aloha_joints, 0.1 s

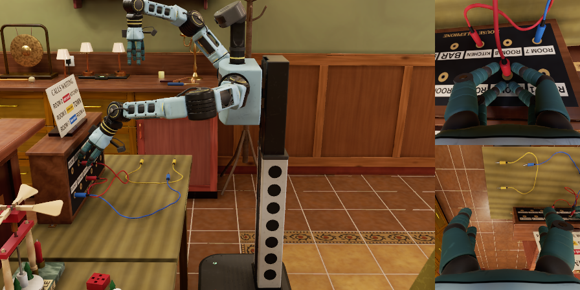R joints 144 7 -122 60 146 -102 -47, 472 -54 478, 0 0 -100, 0 100 0, 112, tips 19 -66 131, 19 66 131, -19 66 131, -19 -66 131. L joints 103 70 -112 99 74 -45 -59, 602 353 187, 61 -7 -79, 11 99 0, 17, tips 19 13 130, 19 -21 131, -19 -9 130, -19 9 130. Torso joints 713. Base. Camera 165 1859 749, -2 -95 -32, -100 2 1
[1.796, 1.218, -1.957, 1.736, 1.286, -0.793, -1.024, 0.15, 0.019, 0.013, 0.130, 0.019, -0.021, 0.131, -0.019, -0.009, 0.130, -0.019, 0.009, 0.130, 2.509, 0.116, -2.124, 1.039, 2.540, -1.779, -0.817, 1.00, 0.019, -0.066, 0.131, 0.019, 0.066, 0.131, -0.019, 0.066, 0.131, -0.019, -0.066, 0.131, 0.713, 0.000, 0.000, 0.000]

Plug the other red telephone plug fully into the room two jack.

[1.797, 1.249, -1.959, 1.792, 1.224, -0.799, -0.942, 0.23, 0.019, 0.018, 0.131, 0.019, -0.023, 0.131, -0.019, -0.017, 0.131, -0.019, 0.017, 0.131, 2.512, 0.118, -2.123, 1.045, 2.541, -1.778, -0.815, 1.00, 0.019, -0.066, 0.131, 0.019, 0.066, 0.131, -0.019, 0.066, 0.131, -0.019, -0.066, 0.131, 0.713, 0.000, 0.000, 0.000]
